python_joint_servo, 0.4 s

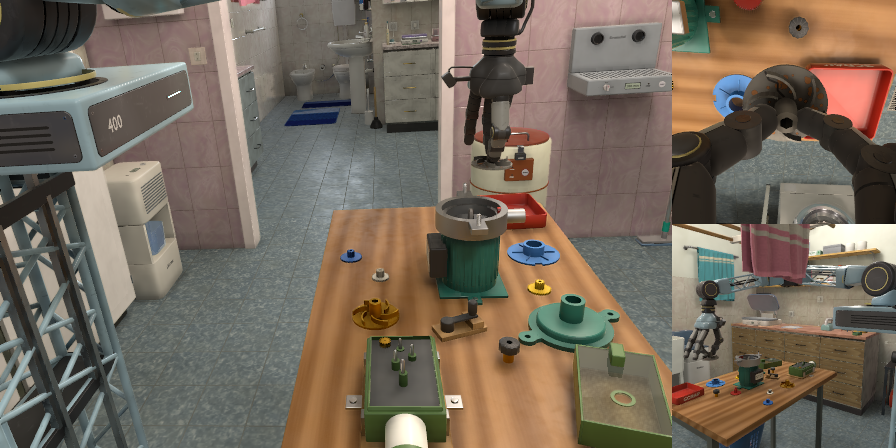R joints 12 82 76 88 -81 76 -16, 713 362 199, -1 1 -100, 0 100 1, 11, tips 0 -17 175, 30 95 176, 0 18 177, -30 99 175. Torso joints 678. Base. Camera 486 -658 488, -9 92 -39, 100 6 -7
arm.servo_j([0.211, 1.435, 1.335, 1.543, -1.412, 1.334, -0.271])
arm.gripper.move(0.011)
arm.move_thumb(0.000, -0.017, 0.175)
arm.move_index(0.030, 0.095, 0.176)
arm.move_middle(0.000, 0.018, 0.177)
arm.move_ring(-0.030, 0.099, 0.175)
torso.move(0.678)
base.move(0.000, 0.000, 0.000)

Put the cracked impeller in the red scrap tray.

arm.servo_j([0.019, 1.530, 1.301, 1.277, -1.441, 1.305, -0.342])
arm.gripper.move(0.000)
arm.move_thumb(0.000, 0.021, 0.151)
arm.move_index(0.030, 0.095, 0.177)
arm.move_middle(0.000, -0.037, 0.138)
torso.move(0.677)
